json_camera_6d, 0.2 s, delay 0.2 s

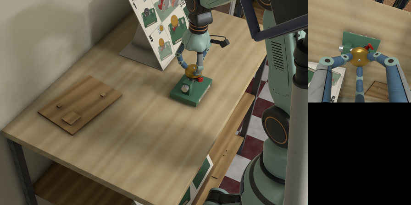R 131 -121 1449, -3 71 70, -71 48 -52, 39, tips 0 -28 146, 25 15 146, -23 14 146. Base. Camera 1031, 3 -72 -70
{"arm": {"position": [0.131, -0.121, 1.449], "rotation": [0.703, 0.516, -0.490, -0.711, 0.479, -0.516], "gripper": 0.039, "thumb": [0.000, -0.028, 0.146], "index": [0.025, 0.015, 0.146], "middle": [-0.023, 0.014, 0.146]}, "base": [0.000, 0.000, 0.000]}

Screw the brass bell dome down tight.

{"arm": {"position": [0.133, -0.119, 1.452], "rotation": [-0.191, 0.686, -0.703, -0.981, -0.156, 0.114], "gripper": 0.025, "thumb": [0.000, -0.027, 0.145], "index": [0.023, 0.013, 0.146], "middle": [-0.021, 0.012, 0.146]}, "base": [0.000, 0.000, 0.000]}
